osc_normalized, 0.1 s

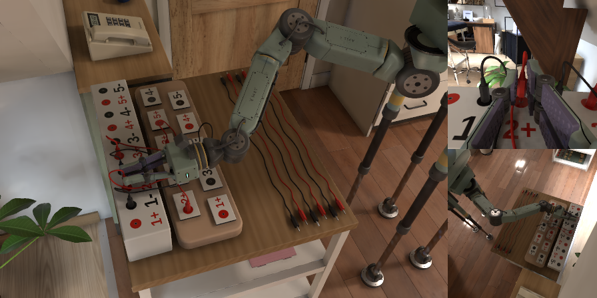R 1029 115 136, 100 3 -7, 3 -100 4, 11. Base. Camera 1041 749 920, -23 -62 -75, -95 30 4

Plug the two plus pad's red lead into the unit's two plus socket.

[0.001, 0.000, -0.015, 0.000, 0.000, 0.000, 1.00, 0.000, 0.000, 0.000]
